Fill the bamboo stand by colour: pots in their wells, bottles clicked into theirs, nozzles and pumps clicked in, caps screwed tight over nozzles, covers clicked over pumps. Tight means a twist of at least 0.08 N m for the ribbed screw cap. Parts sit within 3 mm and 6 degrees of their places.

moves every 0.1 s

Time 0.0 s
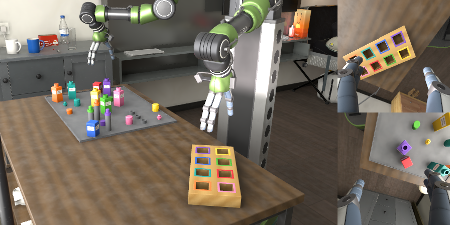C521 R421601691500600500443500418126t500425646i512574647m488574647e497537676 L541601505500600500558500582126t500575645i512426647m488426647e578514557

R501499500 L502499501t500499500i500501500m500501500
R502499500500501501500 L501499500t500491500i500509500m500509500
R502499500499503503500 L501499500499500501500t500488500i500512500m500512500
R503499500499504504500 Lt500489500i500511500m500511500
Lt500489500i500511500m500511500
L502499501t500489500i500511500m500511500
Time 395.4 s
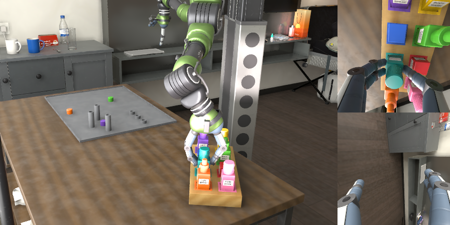C521 R483586794467577554459436566126t500425646i512574647m488574647e539549704 L529623481498600500600502492031t500526645i512478647m488478647e531535561

Lt500491497i500507498m500508497
Lt500480493i500514495m500516494
Lt500472488i500520492m500521492
L501497501t500474489m500521492
L501495501i500521492m500522492
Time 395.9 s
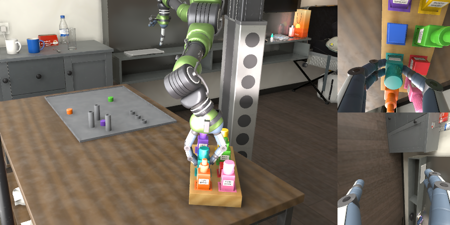C521 R483586794467577554459436566126t500425646i512574647m488574647e539549704 L529622481498600500600502492028t500523644i512478646m488478646e531535561

L501494501
L501494501
hold
L501498501
hold
hold
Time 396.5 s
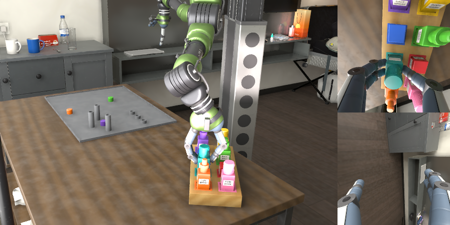C521 R483586794467577554459436566126t500425646i512574647m488574647e539549704 L529621481498600500600502492028t500523644i512478646m488479646e532536561

hold
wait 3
L501502501500499500500
L501504501500498501500
L501504501
L501503501
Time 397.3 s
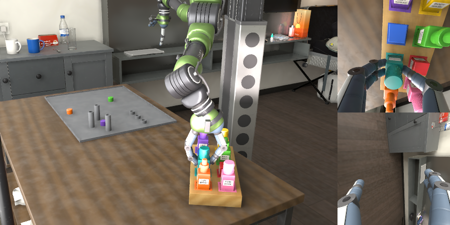C521 R483586794467577554459436566126t500425646i512574647m488574647e539549704 L529623481497600501600503494028t500523644i512478646m488479646e532535560

L500502501500500500500
L500501500
L500503501
L501505501
L501509503
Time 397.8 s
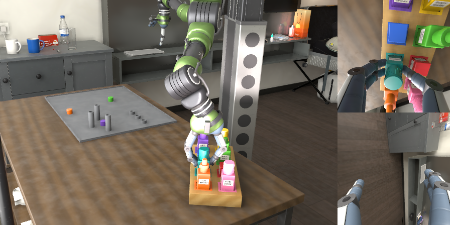C521 R483586794467577554459437566126t500425646i512574647m488574647e539549704 L529623481498600500600502494027t500523644i512478646m488478646e531534560

L501513504
L501517506
L501520507
L501521507
hold
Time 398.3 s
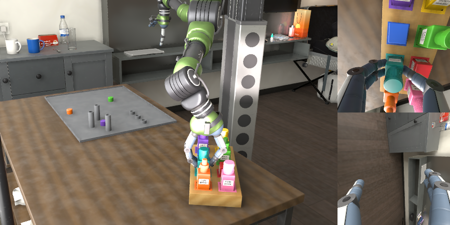C521 R483586795466577554459437566126t500425646i512574647m488574647e539549704 L529625482497600499600503494027t500523643i512479645m488479646e531534559

L501514505
L501506503
L501503502
L501500501
L501500501
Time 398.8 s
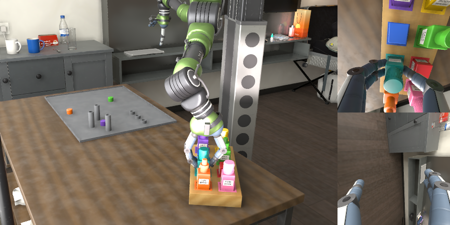C521 R483586794467577554459436566126t500425646i512574647m488574647e539549704 L529625482497600500600503494027t500523644i512479646m488479646e531534559

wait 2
Lt500477492i500519494m500520493
L501501500t500483495i500514496m500515495
L501500500t500489498i500509498m500511498
L501499500t500492498i500507498m500508498
L501498500t500494499i500505499m500506499
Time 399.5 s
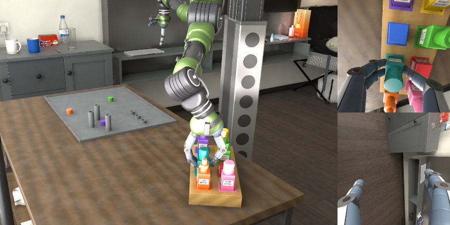C521 R483586794467577554459437566126t500425646i512574647m488574647e539549704 L528624482497600501600503494029t500524644i512478646m488478647e531534559

L501497500t500495499i500504499m500505498
L501496500t500496500i500503500m500504499
L501495500t500497500
Li500503499m500504499
Lt500498499i500503499m500503499
